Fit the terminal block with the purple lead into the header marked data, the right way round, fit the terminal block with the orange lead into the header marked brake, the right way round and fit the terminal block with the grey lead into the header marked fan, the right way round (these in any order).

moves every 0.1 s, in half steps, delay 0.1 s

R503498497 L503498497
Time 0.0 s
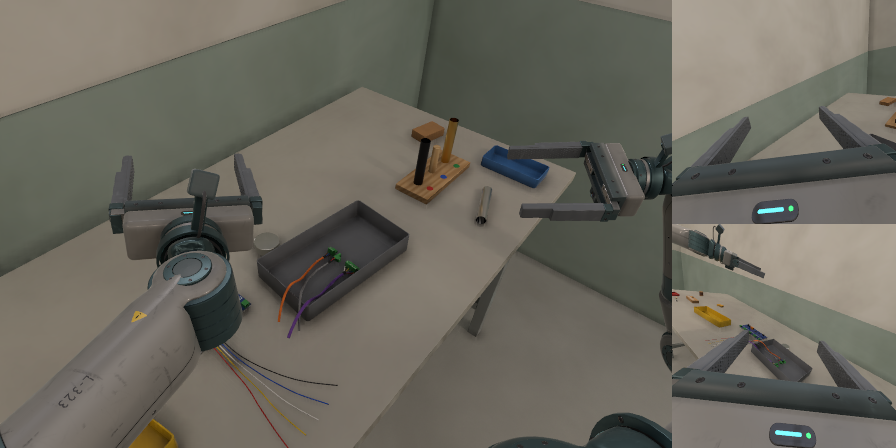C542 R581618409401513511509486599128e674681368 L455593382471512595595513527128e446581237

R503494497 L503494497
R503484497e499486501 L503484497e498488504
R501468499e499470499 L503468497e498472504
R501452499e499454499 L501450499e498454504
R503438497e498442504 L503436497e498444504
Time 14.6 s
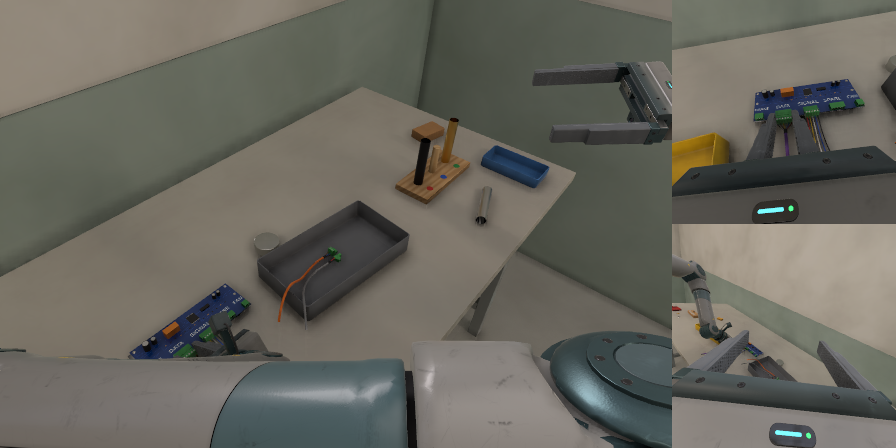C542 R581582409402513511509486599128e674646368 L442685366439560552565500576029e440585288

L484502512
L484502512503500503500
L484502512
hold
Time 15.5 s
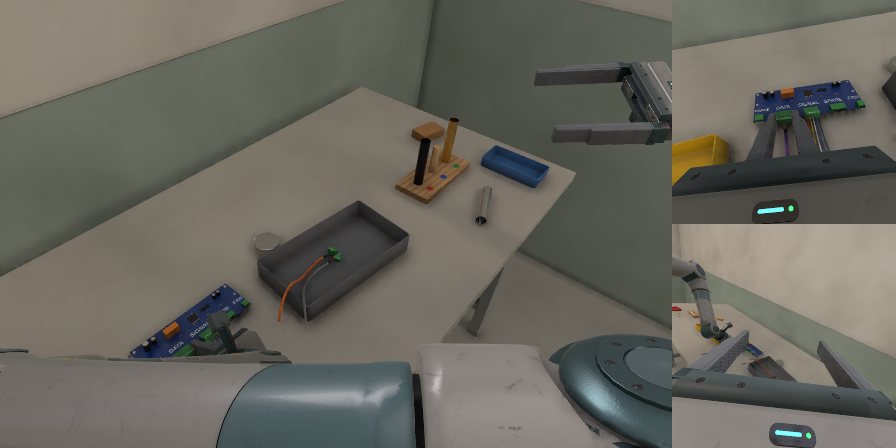C542 R582582409401513511509486599128e674646368 L442685366439560552565500576029e440585288

L466510525
L472510520
L484504512
L491500505501498501500
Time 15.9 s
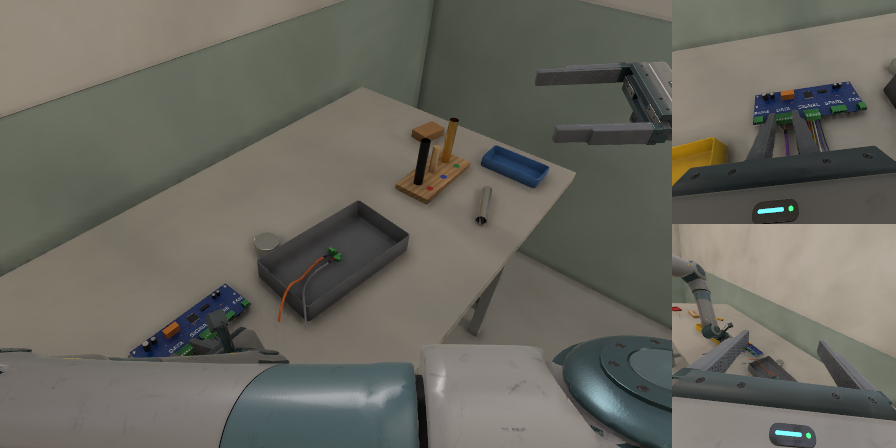C542 R582582409401513511509486599128e674646368 L441685367439559553565500576029e440585289

L500498500500498500500
L506496495499498499500
L507496493
hold
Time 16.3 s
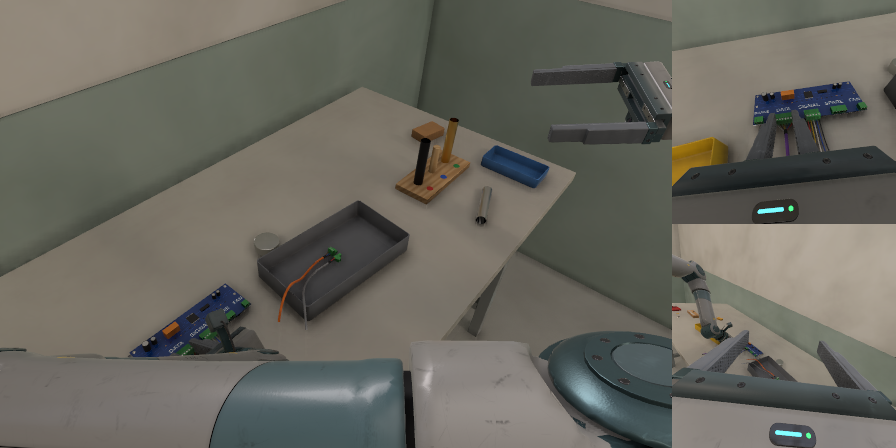C542 R581583410402513511509487599128e674647368 L441685367439559552565500576029e440585289

hold
hold
hold
hold
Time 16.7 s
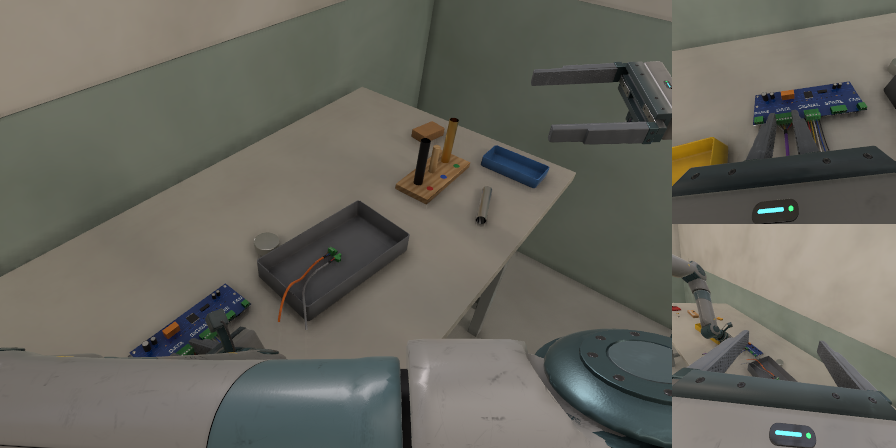C542 R581583409402513511509487599128e674646368 L441685367439559552565500576029e440585288

L506496495499500499511
L503496497
hold
hold
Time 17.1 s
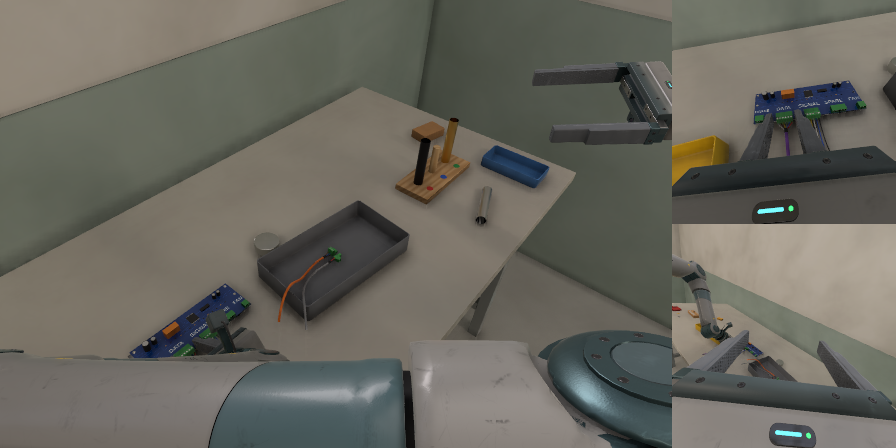C542 R581582409401513511509486599128e674646368 L441685366439560552565500576040e440585288

L500498500
hold
hold
hold
hold
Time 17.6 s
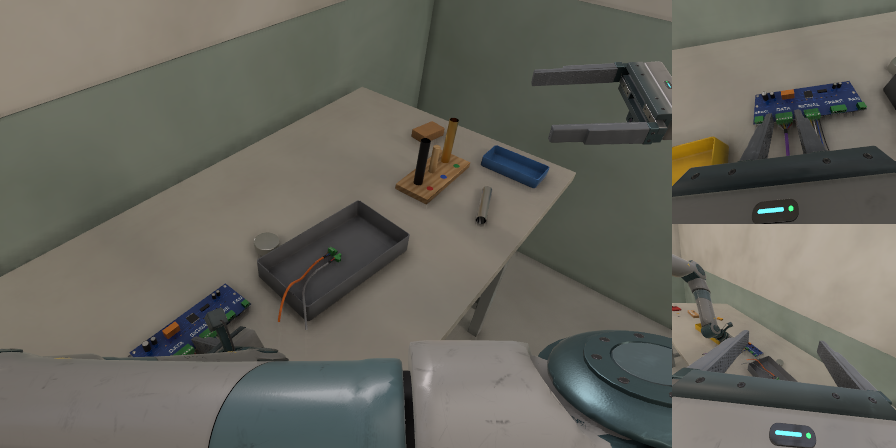C542 R581583409402513511509486599128e674646368 L441685367439560552565500576040e440585288

hold
L506480495500504500500
L512460492500510500500
L523426487500520500500
L536404489500532500474
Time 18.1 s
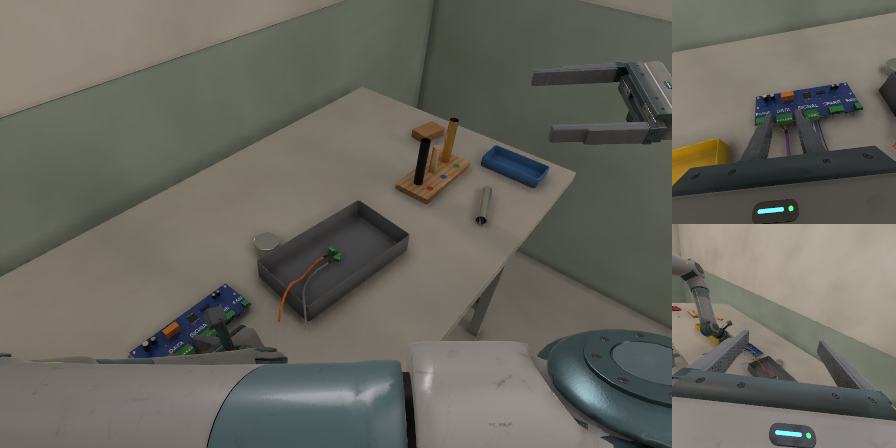C542 R581583409402513511509487599128e674646368 L442682366441560554567500574040e440583286

L548406506500542500500
L558422526500548500500
L565448546500550500500
L569468562500552500500
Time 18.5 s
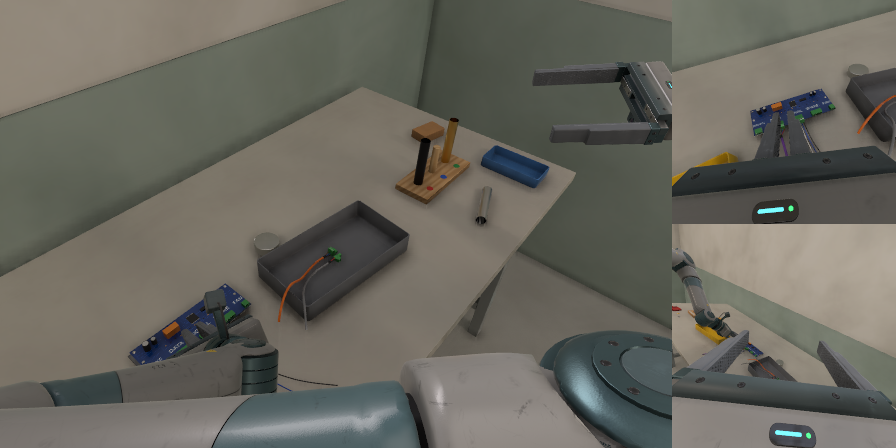C542 R581582409401513511509486599128e674647368 L449668367454561565582500558014e438576273

L571480571500552500500
L571486571500552500500
L574486571500552500500
L574486571500552500500e499496533
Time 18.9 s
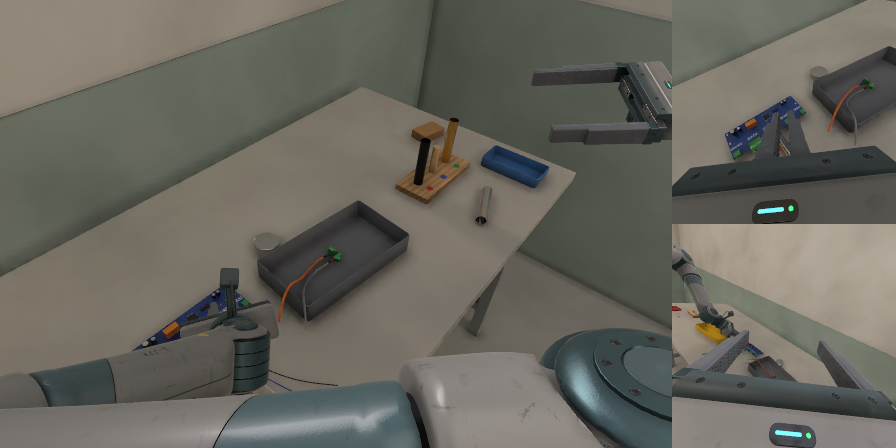C542 R581583409402513511509487599128e674646368 L460666379474561575594500533014e438574272

L572486572500552500500e499490541
L572486572500552500500e500492545
L571486574500552500500
L572488572500552500500
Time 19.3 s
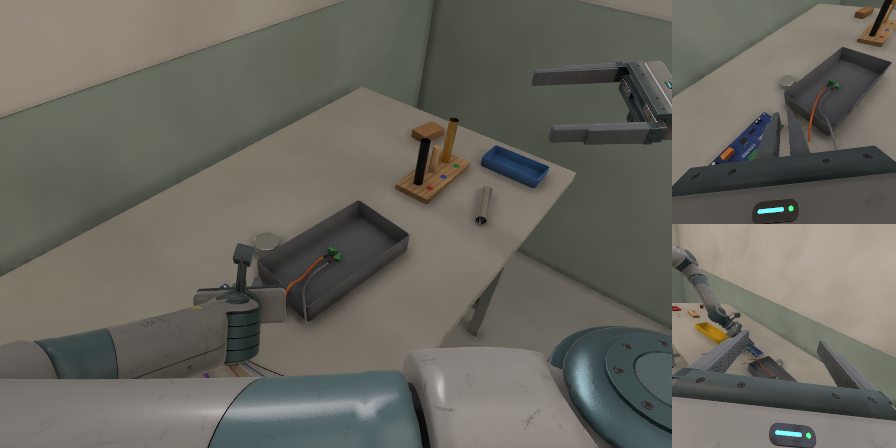C542 R581582409402513511509486599128e674646368 L471664391496561579600501505014e438573277

L572488572500552500500
L572488572499552499500
L573488574497552500500
L572488575500552500500
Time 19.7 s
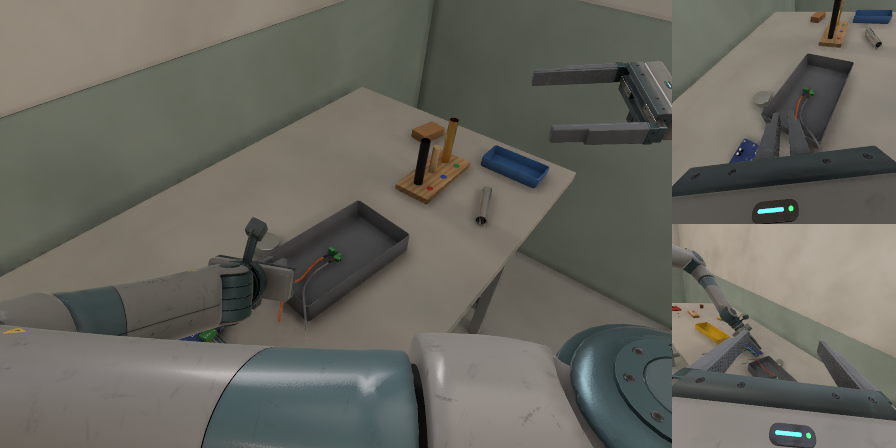C542 R581583409402513511509486599128e674646367 L481663402518562577597500477014e438572287

L571496574499552501500
L569508569499552501500
L570526567499550501500
L566548562500548500500
